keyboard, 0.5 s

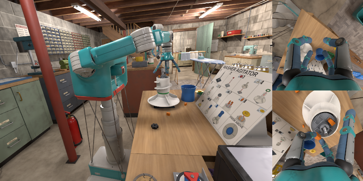R 196 145 820, 1 100 0, 9 0 100, 13, tips 0 -13 122, 85 0 118, 0 14 122, -78 0 121. L 192 45 1133, 0 100 0, 28 0 96, 44, tips 0 29 123, 29 0 123, 0 -29 123, -29 0 123. Base. Camera 380, -2 30 95, 100 8 0

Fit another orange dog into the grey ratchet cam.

R> a3 f11 j1 x13
